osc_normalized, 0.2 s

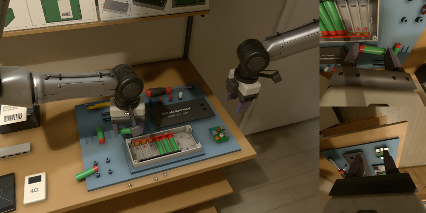R -4 -237 123, 0 0 -100, -100 -1 0, 51. L 23 111 85, 0 0 -100, 20 98 0, 64. Base. Camera -503 213 688, 67 -25 -69, -31 -95 4

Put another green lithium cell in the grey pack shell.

[0.000, 0.000, 0.000, 0.000, 0.000, 0.000, -0.08, -0.071, -0.074, 0.001, -0.001, 0.003, 0.552, -0.14, 0.000, 0.000, 0.000]
